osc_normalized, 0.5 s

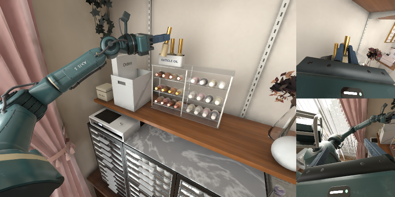R 333 -83 400, -37 91 -18, 93 38 -1, 110. L 604 304 345, 82 -55 14, -55 -83 -3, 15. Camera 105 51 371, 74 49 -46, 55 -83 0

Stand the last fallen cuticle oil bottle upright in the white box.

[0.000, 0.000, 0.000, 0.000, 0.000, 0.000, -1.00, 0.259, 0.206, 0.080, -0.192, -0.218, 0.001, 1.00]
